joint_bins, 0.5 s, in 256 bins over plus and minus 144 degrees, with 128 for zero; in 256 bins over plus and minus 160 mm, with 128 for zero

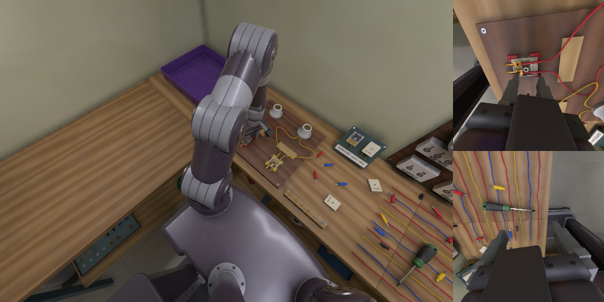R joints 40 7 36 91 0 45 42, 348 -428 172, 1 0 -100, -99 -13 -1, 94. L joints 20 30 26 107 7 18 46, 382 294 36, -1 -5 -100, 96 -29 1, 38. Torso joints 700. Base. Camera -12 46 743, 34 34 -88, 71 -70 0

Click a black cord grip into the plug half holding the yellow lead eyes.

128 128 128 128 128 128 128 255 128 127 128 127 126 129 105 92 128 128 128 128
